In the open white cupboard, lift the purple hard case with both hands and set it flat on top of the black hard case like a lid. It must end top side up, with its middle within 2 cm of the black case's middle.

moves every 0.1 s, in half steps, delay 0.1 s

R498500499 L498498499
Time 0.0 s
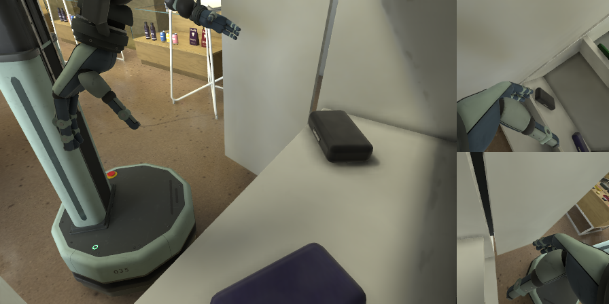C537 R457551330530591471405529493081t513490603i518589604m503590605r489590602e476433349 L497546481525502403412459476081t513510603i518411604m503411605r489410602e445481548

R498502499 L498502499
R498508499e501508503 L497508501e500510500
R497516501e499516502 L497516501e500518500
R497524501e499526502 L498524499e500526500
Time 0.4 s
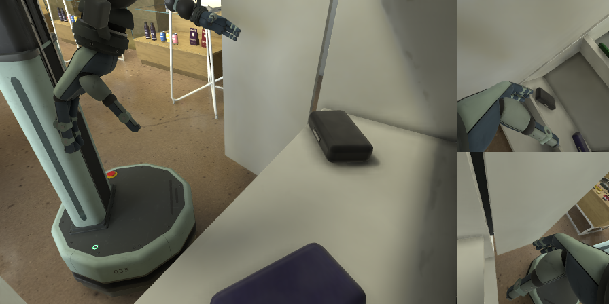C537 R457553330530591471405529493081t513490603i518589604m503590605r489590602e476435349 L497548481525502403412459476081t513510603i518411604m503411605r489410602e445483548

R500532500e499532502 L498532499e501534498
R500540500e502542501 L498540499e501542498
R498546499e507548499 L500546500e503548497
R498548499e508550497 L499548502e503548497
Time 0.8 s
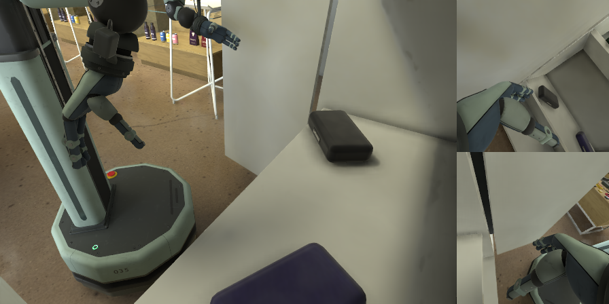C537 R457562330530591471405529493081t513490603i518589604m503590605r489590602e477444349 L497557481525502403412459476081t513510603i518411604m503411605r489410602e445492548

R497542501e503544499 L497542501e501542498
R497540501e502542501 L498540499e501542498
R498538499e501538503 L498536499e500540500
R498538499e499538502 L498536499e500538500
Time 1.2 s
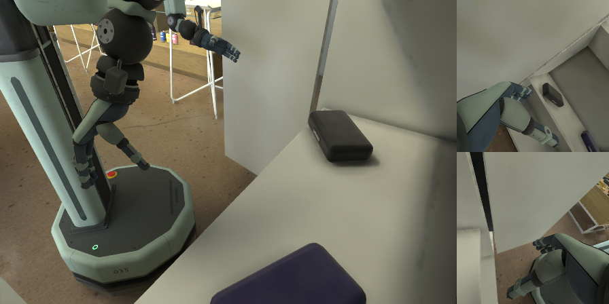C537 R457572330530591471405529493081t513490603i518589604m503590605r489590602e477454349 L497567481525502403412459476081t513510603i518411604m503411605r489410602e446502548

R498540499e499540502 L498540499e501542498
R497542501e502542501 L498542499e503544499
R499538502e501540503 L497538501e500540500
R500540500e502540501 L497540501e500540500
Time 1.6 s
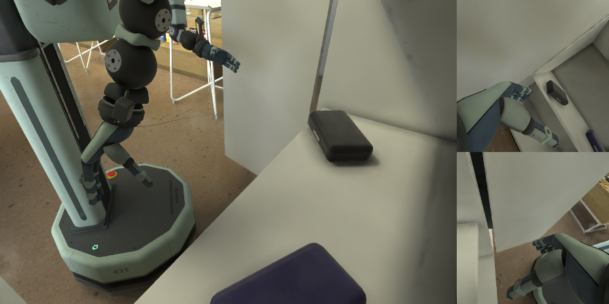C537 R457582330530591471405529493081t513490603i518589604m503590605r489590602e477463349 L497577481525502403412459476081t513510603i518411604m503411605r489410602e446511548

R498538499e500540500 L498540499e501540498
R498538499e500538500 L498538499e501540498
R498536499e499538502 L500536500e500538500
R498540499e502542501 L500538500e500540500
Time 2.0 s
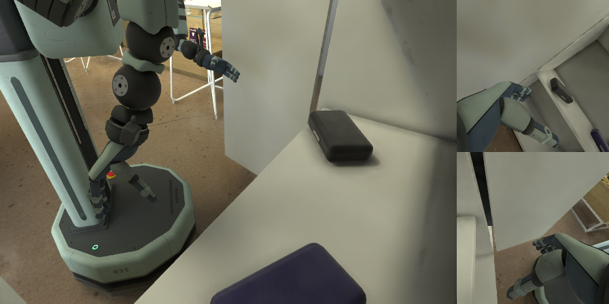C537 R457591330530591471405529493081t513490603i518589604m503590605r489590602e477472349 L497586481525502403412459476081t513510603i518411604m503411605r489410602e446520548

R497538501e502540501 L498538499e501538498
R499536502e501538503 L497536501e501538498
R500538500e501538503 L497536501e501538498
R498540499e500542500 L498540499e500542500
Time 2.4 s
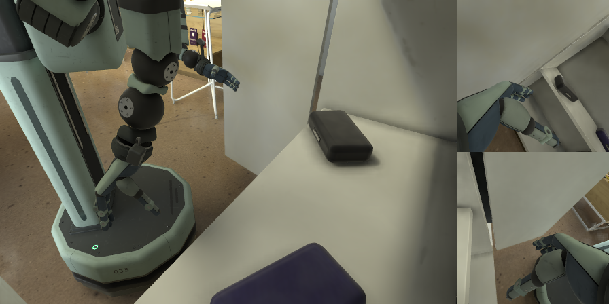C537 R457599330530591471405529493081t513490603i518589604m503590605r489590602e478481349 L497593481525502403412459476081t513510603i518411604m503411605r489410602e446528548

R498540499e500540500 L498540499e500542500
R498538499e499540502 L500538500e500540500
R498538499e501540503 L500538500e501540498
R497540501e502542501 L497540501e501540498
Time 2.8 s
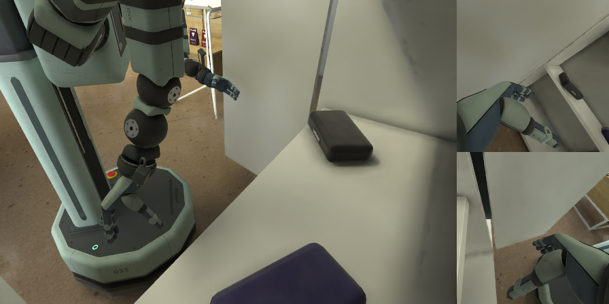C537 R457607330530591471405529493081t513490603i518589604m503590605r489590602e477489349 L497602481525502403412459476081t513510603i518411604m503411605r489410602e446537548

R500538500e500540500 L497538501e500540500
R500536500e499538502 L498536499e500538500
R498538499e501540503 L498538499e501540498
R498536499e499536502 L500534500e500536500
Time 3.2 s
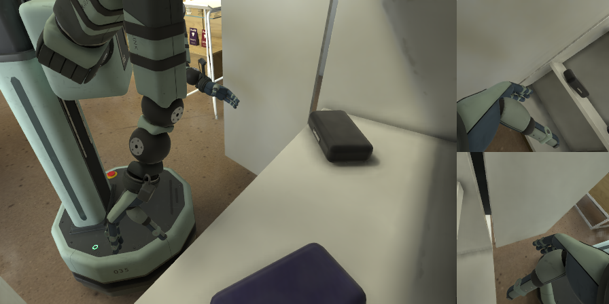C537 R457616330530591471405529493081t513490603i518589604m503590605r489590602e477498349 L497611481525502403412459476081t513510603i518411604m503411605r489410602e446546548

R498530499e494530504 L500528500e499532502
R497520501e493520506 L498520499e499524502
R499512502e498512504 L497512501
R500504500
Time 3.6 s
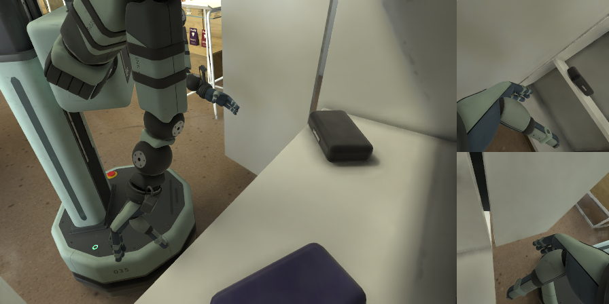C537 R457621330530591471405529493081t513490603i518589604m503590605r489590602e476503349 L497616481525502403412459476081t513510603i518411604m503411605r489410602e445551548

hold
hold
hold
R508488501500492504500
R516476503501482509500
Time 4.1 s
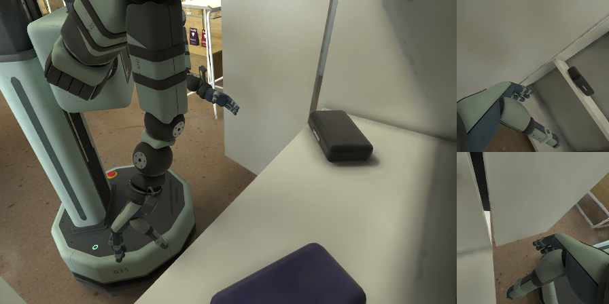C537 R458620330529591472404528491081t513490603i518589604m503590605r489590602e476502351 L497616481525502403412459476081t513510603i518411604m503411605r489410602e445551548

R524466506502476512500
R527462507503472514500
R531460504503470514500
R532460503503470514500
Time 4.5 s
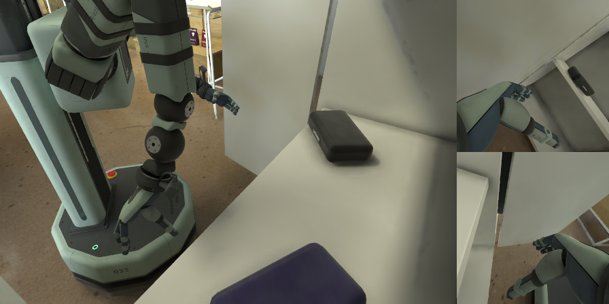C537 R465611332524595480407518469081t513490603i518589604m503590605r489590602e475495360 L497616481525502403412459476081t513510603i518411604m503411605r489410602e445551548

R534462501501468513500
R536464502501468513500
R537464500501468513500
R538464499501468513500
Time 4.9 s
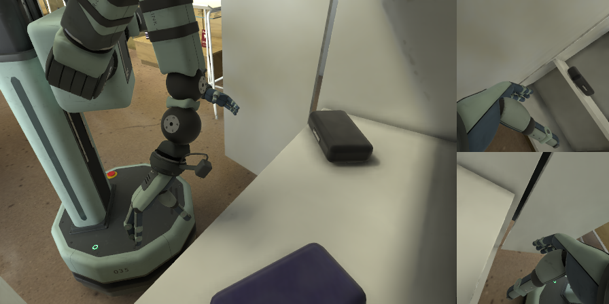C537 R472604332519597485414509449081t513490603i518589604m503590605r489590602e473490370 L497616481525502403412459476081t513510603i518411604m503411605r489410602e445551548

R541466496501468513500
R542466494500468511500
R544468493498468510500
R545470491497468512500
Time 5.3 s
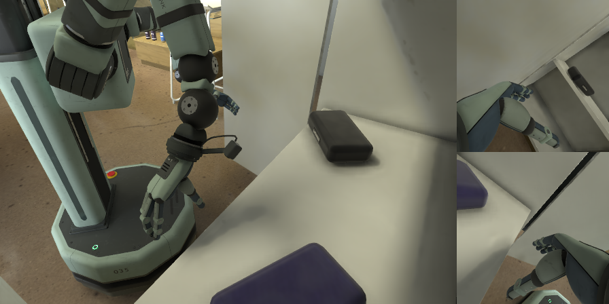C537 R481596332513599489429502430081t513490603i518589604m503590605r489590602e471488377 L497616481525502403412459476081t513510603i518411604m503411605r489410602e445551548

R549474488497466512500
R549476486498468510500
R551478482498468510500
R554478480495466511500
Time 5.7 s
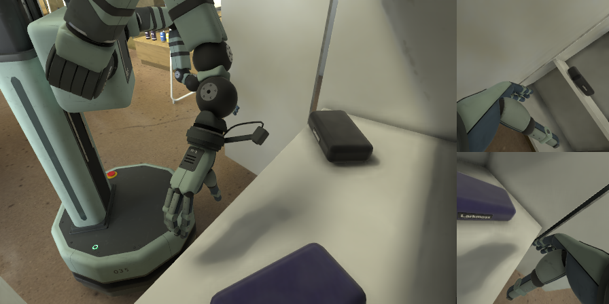C537 R492591329507599490449495414081t513490603i518589604m503590605r489590602e472488383 L497616481525502403412459476081t513510603i518411604m503411605r489410602e445551548

R560482477493466510500
R563486475492468508500
R566488472492468508500
R570492469492468509500
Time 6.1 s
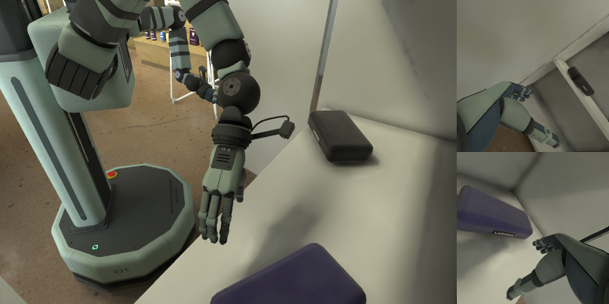C537 R506588324503599486473487405081t513490603i518589604m503590605r489590602e476492386 L497616481525502403412459476081t513510603i518411604m503411605r489410602e445551548

R571496465490470509500
R569500464490472509500
R561502469491476507500
R544502478492482503500
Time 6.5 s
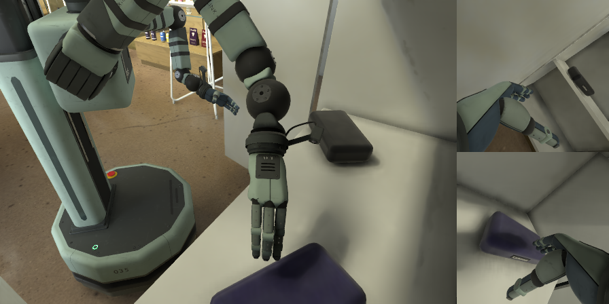C537 R522588316499598479495479402081t513490603i518589604m503590605r489590602e483499386 L497616481525502403412459476081t513510603i518411604m503411605r489410602e445551548

R523500488
R506500496498498499500
hold
R498498499
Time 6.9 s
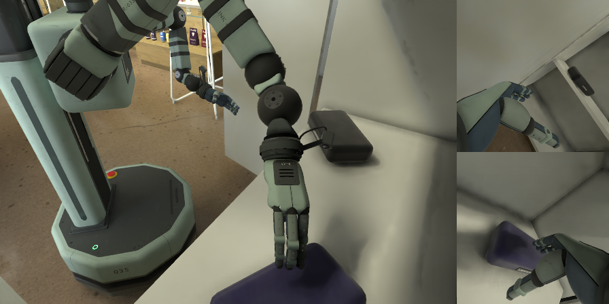C537 R525588315500597477499477403081t513490603i518589604m503590605r489590602e485501385 L497616481525502403412459476081t513510603i518411604m503411605r489410602e445551548

Rt511504501i501507497m500508499r499507497
Rt516510501i501505498m500513496r498513495
Rt515521502i502505498m500513496r498512495
Rt510528501i502505497m500513494r498512494
